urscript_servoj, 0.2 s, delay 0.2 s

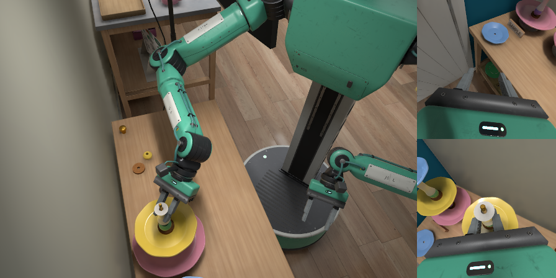R joints 59 33 -70 94 26 -69 -121, 745 -149 243, 71 2 -70, 5 -100 3, 23. L joints 23 45 -73 130 -12 -91 -91, 436 195 120, 70 17 -70, 23 -97 -1, 59. Torso joints 744. Base. Camera 956 170 1051, -48 -37 -79, -62 79 1
servoj([1.0334, 0.5698, -1.2149, 1.6474, 0.4514, -1.1986, -2.1179]) # right
rq_move(202) # right
servoj([0.4019, 0.7802, -1.2765, 2.2647, -0.2059, -1.5931, -1.5966]) # left
rq_move(117) # left
set_torso([0.744])
set_base([0.000, 0.000, 0.0000])

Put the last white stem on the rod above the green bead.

servoj([0.9986, 0.5610, -1.2310, 1.6162, 0.4115, -1.1542, -2.0997]) # right
rq_move(255) # right
set_base([0.000, 0.000, -0.0002])
